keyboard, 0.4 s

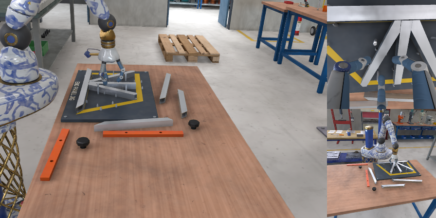R -207 523 1420, 3 100 5, 42 -6 90, 56, tips 0 -35 146, 31 18 147, -31 18 147. Base. Camera 604, 2 42 91, 100 -6 0

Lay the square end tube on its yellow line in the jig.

> d78 r12 s16 e15
